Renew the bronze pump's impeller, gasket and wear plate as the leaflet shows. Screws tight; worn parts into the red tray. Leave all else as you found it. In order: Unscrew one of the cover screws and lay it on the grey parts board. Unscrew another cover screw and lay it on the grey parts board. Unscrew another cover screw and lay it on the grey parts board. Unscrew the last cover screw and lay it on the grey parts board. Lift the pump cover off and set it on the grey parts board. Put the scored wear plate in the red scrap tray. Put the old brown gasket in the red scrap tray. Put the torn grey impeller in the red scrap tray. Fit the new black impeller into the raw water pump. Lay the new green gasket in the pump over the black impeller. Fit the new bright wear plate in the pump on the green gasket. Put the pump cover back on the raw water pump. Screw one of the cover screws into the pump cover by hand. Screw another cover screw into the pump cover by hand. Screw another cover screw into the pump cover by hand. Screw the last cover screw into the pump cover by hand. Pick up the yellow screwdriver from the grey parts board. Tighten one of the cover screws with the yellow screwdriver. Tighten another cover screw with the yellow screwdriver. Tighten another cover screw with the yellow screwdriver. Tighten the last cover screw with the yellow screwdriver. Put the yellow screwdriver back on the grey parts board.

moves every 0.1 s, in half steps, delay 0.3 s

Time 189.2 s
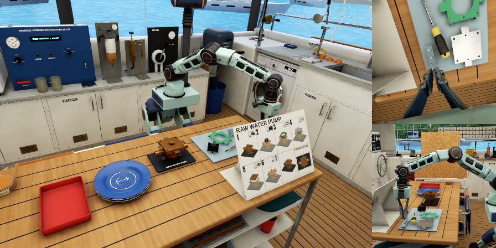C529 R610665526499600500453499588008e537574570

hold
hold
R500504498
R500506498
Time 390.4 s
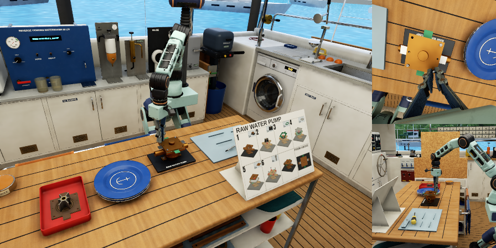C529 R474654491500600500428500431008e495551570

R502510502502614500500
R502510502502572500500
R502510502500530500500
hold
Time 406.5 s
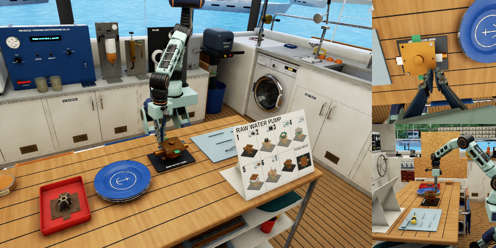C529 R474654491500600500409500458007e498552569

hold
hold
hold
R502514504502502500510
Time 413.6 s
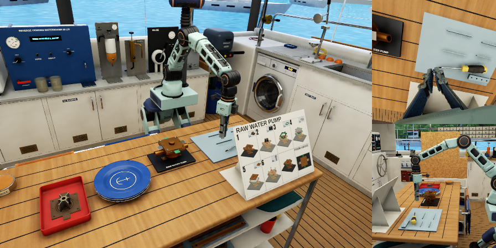C529 R545651500501600500537500593008e500552570

R420490473498392500500
R420490473500390500500
R422488473500390500500
R420490473498390500500
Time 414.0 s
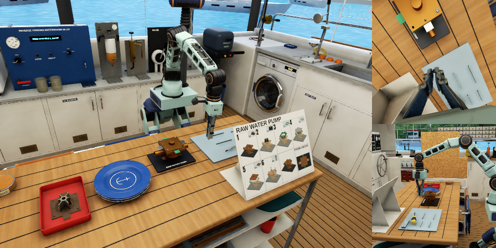C529 R528649494500600500458500591008e487553568

R420490473498394500500
R426490473498400502500
R436494476500410502500
R455512483500434500500
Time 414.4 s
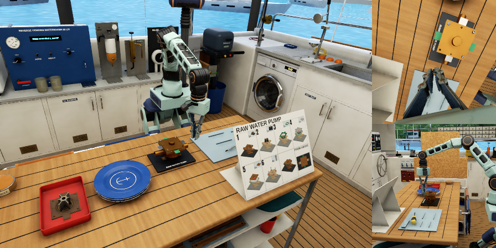C529 R511647489501600500405501532008e475555566

R473528492500462500500
R490522497
hold
hold
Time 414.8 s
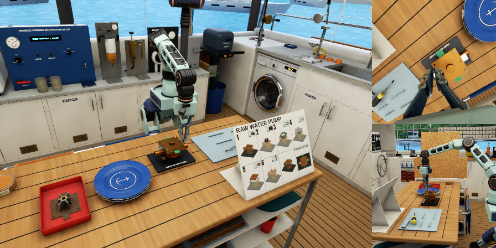C529 R501649485501600501401501483008e468558563

R501504492500498500500
R503506486
R503506490
R502504498
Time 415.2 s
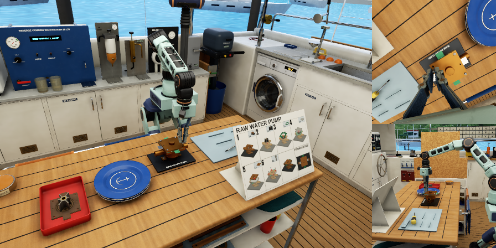C529 R500650484500600500402500481008e468559563

R500504500
R498504500
R500504500
R500504498
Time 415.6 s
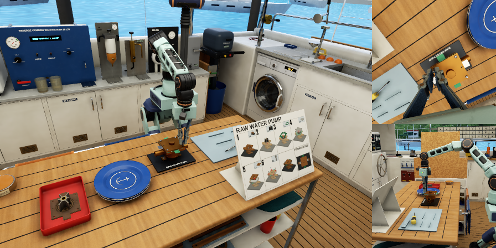C529 R501651483500600500402500481008e468560561

R502508498
R500512500
R500514502
R500512502
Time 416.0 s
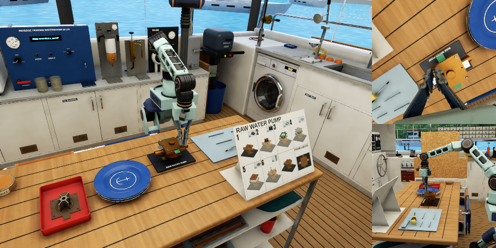C529 R501652483500600500402500481008e468561561

R500508500
hold
hold
R500502498500548500500
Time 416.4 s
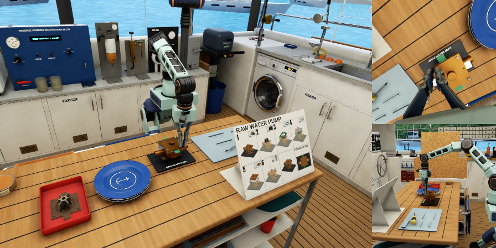C529 R501654483500600500402500481008e468561561

R500502498500596500500
R500502498500614500500
R500504498500616500500
R500504498502616500500
R498504500502616500500
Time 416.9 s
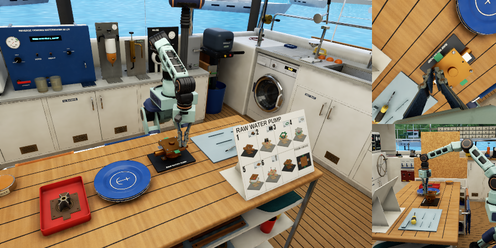C529 R501654483500600500403500526008e472559562

R498504500502616500500
R498504500502616502500
R498504500502616502500
R498504502502616502500
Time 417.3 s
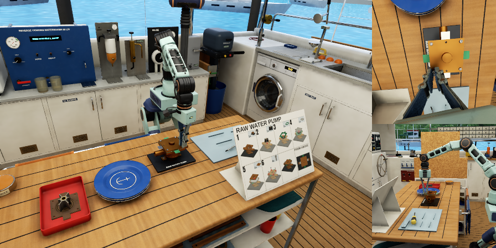C529 R501654483501600500457500590008e477557563

R498504502502616500500e520496503
R498504502502618500500
R498504502502616500500
R498504504502614500500
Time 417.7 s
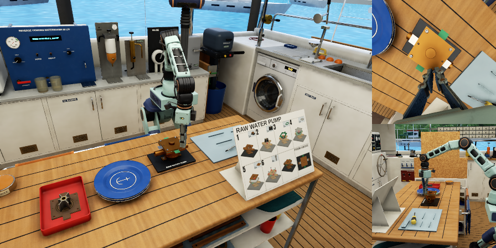C529 R501654482501600500541500591008e483556564

R500504504504616500500
R500504504504616500500
R500504504504614500500
R500504504502616500500
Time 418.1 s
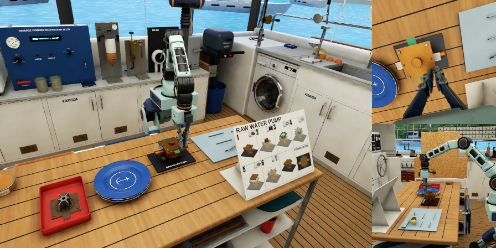C529 R501654482501600499596499528008e489555565

R502506504502616500500
R502506504502616500500
R502506504502618500500
R502506504504616500500
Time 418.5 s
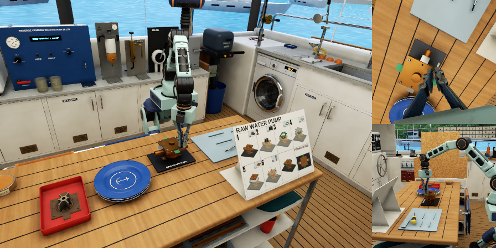C529 R501654482501600499584499445008e494555565

R504506504502614500500
R504506502502614500500
R504506502502616498500
R504506502502616498500
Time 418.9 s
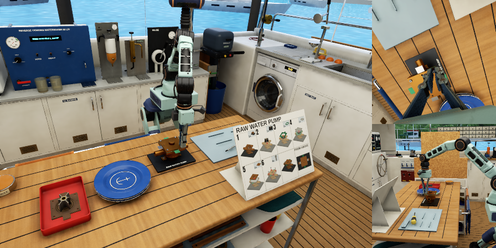C529 R500654482500600500512500401008e501556566

R504506502502614500500
R504506502502616500500
R502508502502616500500
R502508500502608500500
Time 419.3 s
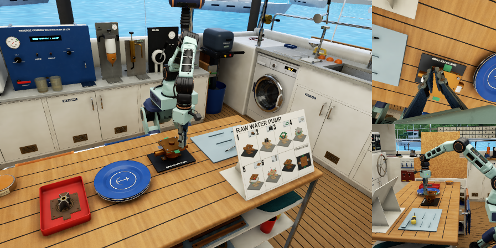C529 R500654483500600500432500426008e507558566

R502508500502570500500
hold
R502508500500504500500
hold
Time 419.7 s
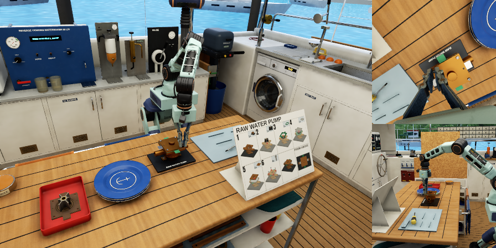C529 R501654483500600500400500497008e512560566

hold
R502506500500498500510
R502506500500498500505
hold
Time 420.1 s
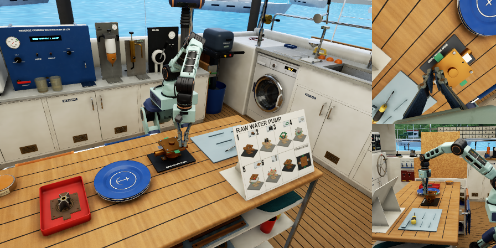C529 R501654483500600500400500503008e512560566

hold
R500508500500490500500
R500506500500450500500
R498506500500406500500
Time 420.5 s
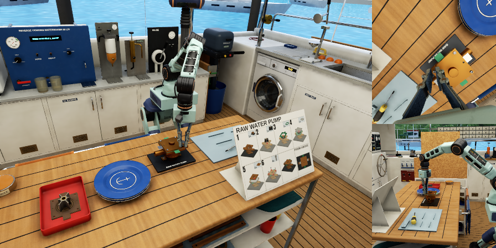C529 R501654483500600500400500503013e512560567

R500506498500382498500
R500504498500378498500
R502504498500380500500
R504504498498380500500
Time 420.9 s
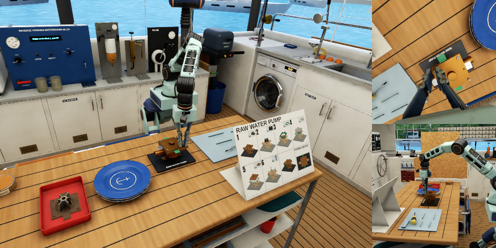C529 R501654483500600500409500458013e508559566

R504504500500380498500
R500504500500382500500
R496504498500382500500e464492496
R498504500500382500500
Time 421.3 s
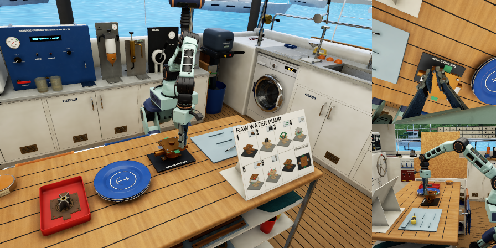C529 R501654483500600500476500403013e502557566

R498504498500382498500
R500504498498382498500
R500504498498384500500
R500504498500382500500
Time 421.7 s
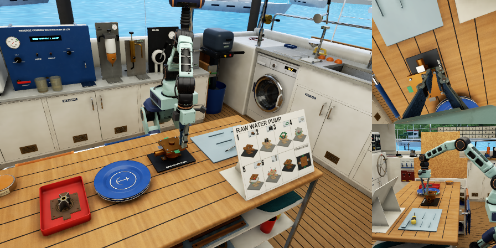C529 R501654483500600501561501420013e495555565

R498504498500382500500
R498502498500382500500
R500502498500382500500
R500502498500382498500
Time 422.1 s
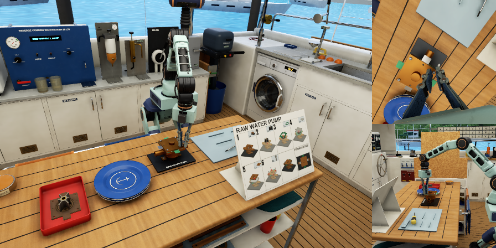C529 R501654483500600500600500496013e490555565

R500502500500382498500
R500502500498380500500
R500502500498382500500
R502502500500384500500
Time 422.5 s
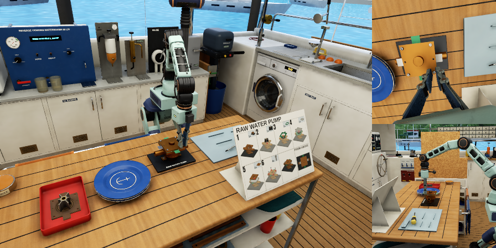C529 R501654483500600501567499575013e484556564

R500502498500382500500
R498502498500382500500
R498502500498382500500
R498502500498384498500
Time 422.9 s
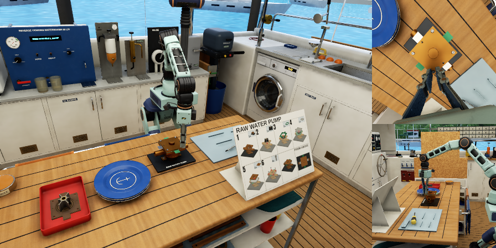C529 R501654483500600500484500599013e478557563

R500502500500384500500e465516492
R500504498500382500500
R500504498500382500500
R500504498498392500500
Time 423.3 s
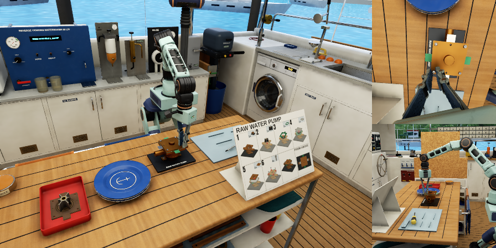C529 R501654483500600500414500551013e472559561

R500504500500430498500
R500504500500474498500
hold
hold
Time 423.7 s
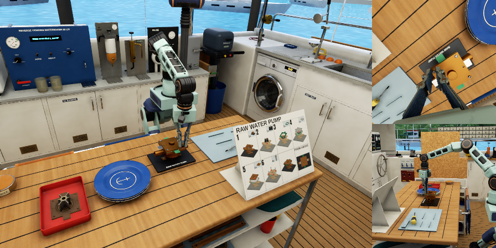C529 R501655483500600500404500472013e467562560

R500504498500502500487
hold
hold
hold
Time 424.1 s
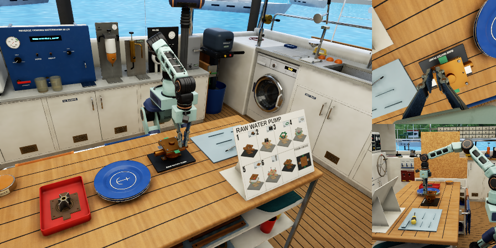C529 R501655483500600500406500467012e467562560

R500504498500528498500
R500504500500574500500
R500504500500608500500
R500504500500622500500
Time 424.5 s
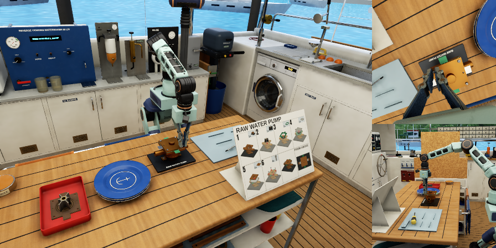C529 R501655483500600500405500469008e467562560

R500504498500622500500
R500504500502618500500
R500504500502620500500
R500504500500622500500
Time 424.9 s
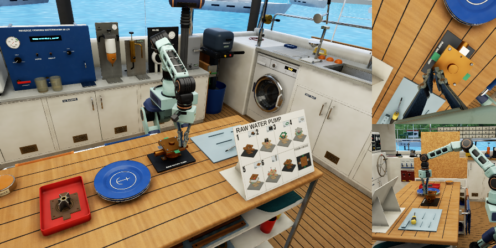C529 R501655483500600500411500545008e473559562

R498504500500620498500
R498504500502618498500
R498504500502618500500
R500506502500620500500
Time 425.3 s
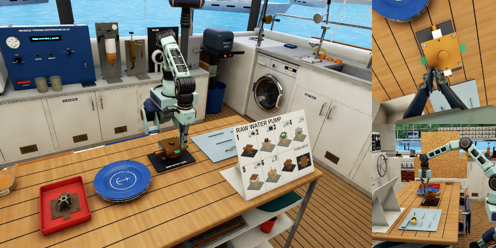C529 R501655483500600500479500598008e479557563

R500506502502620500500
R500506502502622500500
R500506502502618500500
R500506502502618500500
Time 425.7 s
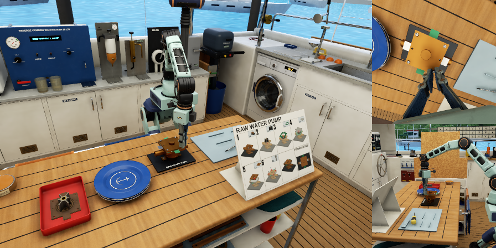C529 R501654482500600500562500578008e485556564

R500506502502618498500
R500506502500620498500
R500506502500620500500
R502506502502620500500e522502503
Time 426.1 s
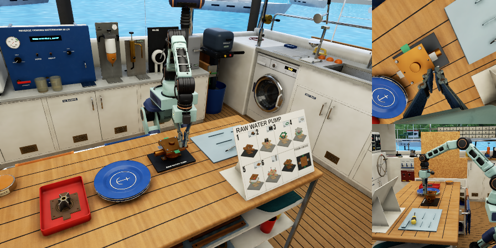C529 R501654482500600500600500501008e491556565

R502508502502620500500
R502508502500618498500
R502508502500620498500
R502508502502620498500
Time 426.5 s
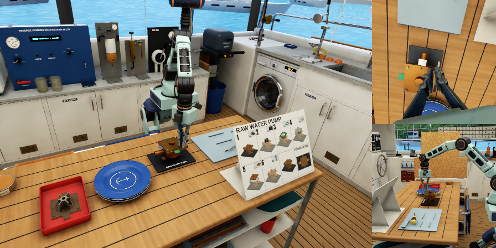C529 R501654482500600500564500423008e497556565

R502508502502622498500
R502508502500618500500
R502508502502620500500
R502508502502620500500
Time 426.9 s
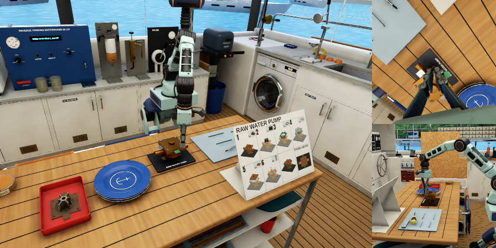C529 R500654483500600500481500402008e503557566

R502508502500618500500
R502508500502620498500
R502508500502594498500
R502508500500546500500
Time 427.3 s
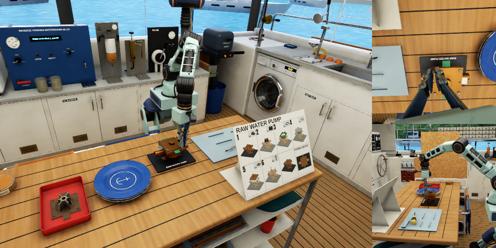C529 R501654483500600500412500453008e509559566

hold
hold
R502508500500498500510
R502508500500498500505
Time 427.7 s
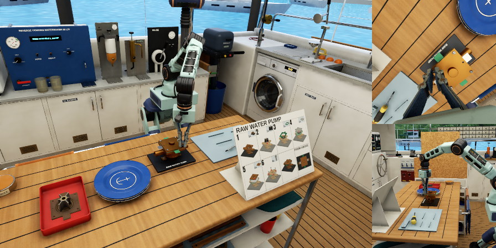C529 R501654483500600500400500506008e512560566

hold
R500510500
hold
hold
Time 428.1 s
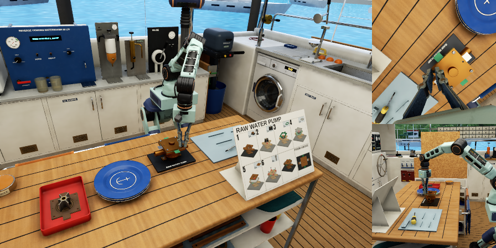C529 R501654483500600500400500506017e512560567

R500510500502498500493
hold
hold
hold
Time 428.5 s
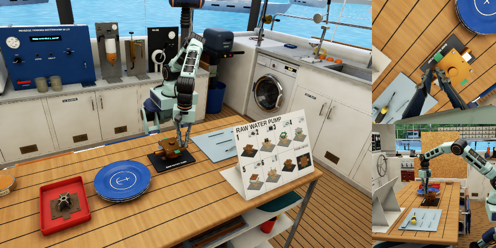C529 R501654483500600500400500506012e512560566

hold
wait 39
R500508500500490500500
R500508500500450500500
R502508500500406500500
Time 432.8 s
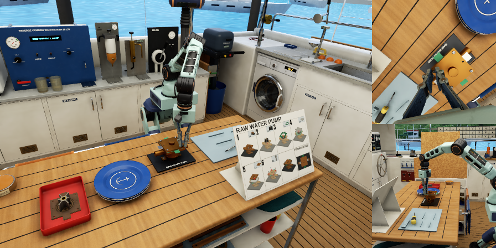C529 R501654483500600500400500506011e512560566

R502506500500382498500
R502504498500376498503
R502504498500378498500
R504504498498380500500
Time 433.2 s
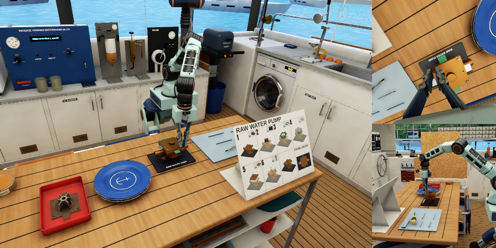C529 R500654483500600500413500451011e508558566

R504506498498378500500
R504506500500378500500
R498506498500380500500
R496504498500380498500
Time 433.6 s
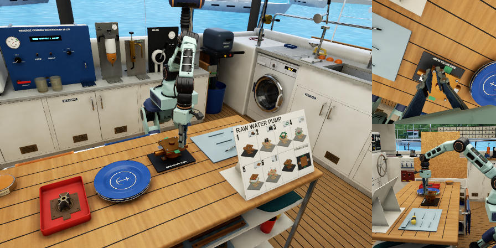C529 R501654483500600500484500401014e502556566

R496504498500380498500
R498504498498380500500
R500504498498380500500
R500504498500380500500
